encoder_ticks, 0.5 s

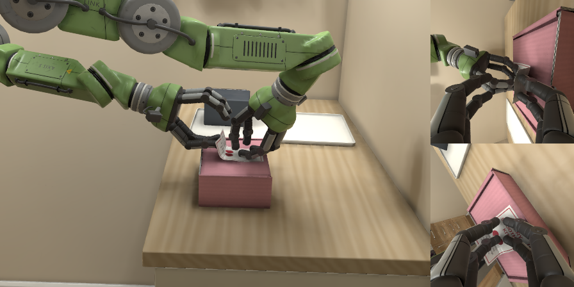R joints 1 24 40 19 75 -128 105, 545 -89 82, -28 49 -82, 42 -71 -57, 4, tips 18 -11 146, 18 9 146, -18 8 146, -18 -11 146. L joints -41 -37 44 80 -43 -24 56, 491 -78 130, 87 -41 -28, -24 15 -96, 44, tips 18 35 147, 18 -26 146, -18 -26 146, -18 36 146. Torso joints 782. Base. Camera 119 -1111 481, 31 89 -34, 95 -32 3
2065,2327,2508,2266,2902,596,3243,4,18,-11,146,18,9,146,-18,8,146,-18,-11,146,1576,1629,2550,2955,1562,1777,2680,44,18,35,147,18,-26,146,-18,-26,146,-18,36,146,782,0,0,2048

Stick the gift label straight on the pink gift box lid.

2064,2334,2485,2265,2894,608,3231,30,18,-11,146,18,35,152,-18,35,152,-18,-11,146,1579,1609,2605,2950,1631,1756,2620,74,19,48,144,18,-43,147,-18,-43,146,-18,52,146,781,0,0,2048
